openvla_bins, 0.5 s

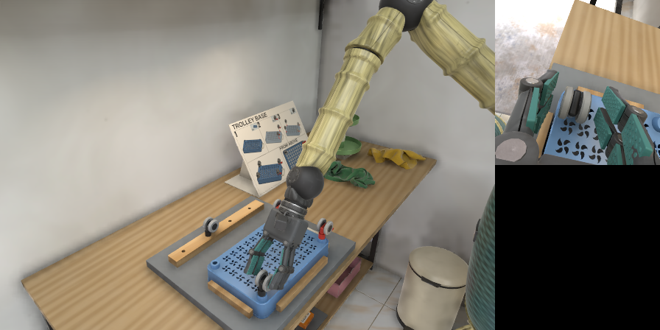R 40 249 765, -40 91 -8, -75 -28 60, 58. Camera 691, -2 -90 -44

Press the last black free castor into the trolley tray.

101 75 152 128 127 130 133
